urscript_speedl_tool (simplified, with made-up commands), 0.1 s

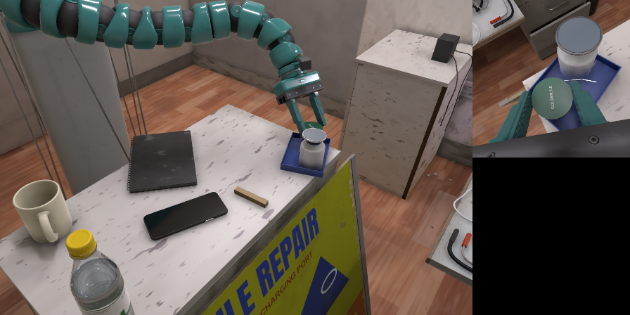R 179 497 760, 34 74 -59, -86 -1 -50, 50. Camera 1363, -1 62 79, 100 1 0

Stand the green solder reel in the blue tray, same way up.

speedl(in_tool([0.003, 0.005, 0.008, 0.00, 0.00, 0.00]), a=5)
rq_move(161)
